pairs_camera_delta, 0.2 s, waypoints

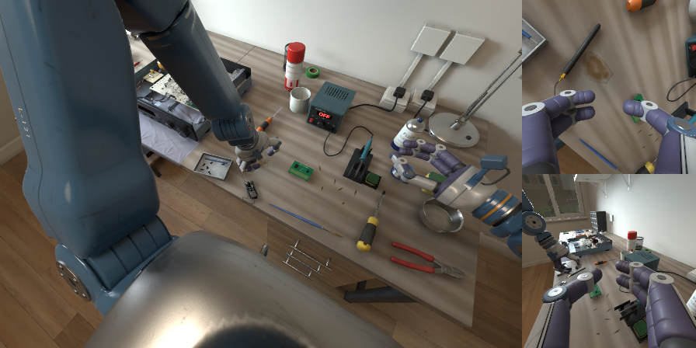R 299 -42 450, -56 -60 57, 82 -49 29, 19, tips 0 -18 145, 12 17 147, -12 18 147. L 8 -46 655, 28 25 93, 83 -54 -10, 34, tips 0 26 129, 12 -25 131, -12 -25 131. Camera 607, -1 -52 -86

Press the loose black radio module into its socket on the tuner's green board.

R: position x=+0 y=+0 z=+0 rotation rx=+0.0 ry=+0.0 rz=+0.0 grip=+1 thumb thumb_x=+0 thumb_y=-1 thumb_z=+0 index index_x=+0 index_y=+1 index_z=-1 middle middle_x=+0 middle_y=+1 middle_z=+0 | L: position x=-4 y=+17 z=+0 rotation rx=-2.9 ry=-1.1 rz=+4.6 grip=+1 thumb thumb_x=+0 thumb_y=+0 thumb_z=+0 index index_x=+0 index_y=+0 index_z=+0 middle middle_x=+0 middle_y=+0 middle_z=+0
